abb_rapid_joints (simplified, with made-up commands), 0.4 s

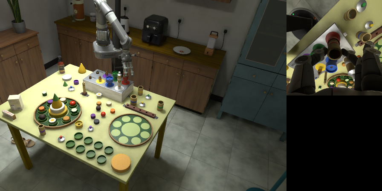R joints -70 23 43 117 -37 53 17, -77 458 1092, 0 6 -100, -10 99 6, 38, tips 0 -32 176, 30 102 174, 0 30 178, -30 95 176. Torso joints 871. Base. Camera 342 2164 2133, -27 -75 -60, -96 28 8
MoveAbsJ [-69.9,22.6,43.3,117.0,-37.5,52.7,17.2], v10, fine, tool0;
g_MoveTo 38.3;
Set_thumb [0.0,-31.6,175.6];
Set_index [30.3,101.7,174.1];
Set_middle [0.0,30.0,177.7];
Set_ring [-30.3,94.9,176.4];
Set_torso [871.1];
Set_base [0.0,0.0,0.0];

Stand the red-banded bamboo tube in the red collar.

MoveAbsJ [-69.5,22.0,43.7,116.9,-37.0,53.4,16.5], v20, fine, tool0;
g_MoveTo 43.6;
Set_thumb [0.0,-34.8,175.5];
Set_index [30.3,102.4,173.8];
Set_middle [0.0,33.2,177.7];
Set_ring [-30.3,94.8,176.5];
Set_base [0.3,0.0,0.0];
